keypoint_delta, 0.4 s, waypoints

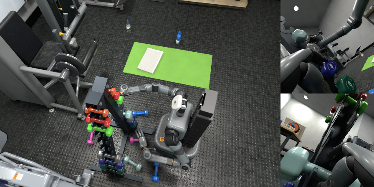R -238 1605 778, -6 57 -82, -27 -80 -54, 51, tips 17 12 123, 27 81 125, 6 79 124, -13 41 66. L -63 1877 634, -30 62 72, 22 78 -58, 96, tips 17 13 122, 29 -106 123, 6 -107 125, -18 -107 121. Base. Camera 2234, -3 86 51, 100 4 0

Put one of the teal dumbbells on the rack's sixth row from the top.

R506496583491490486474479497t500500500i500500500m500504500r500500500 L500500500500500500500500501 B500500499
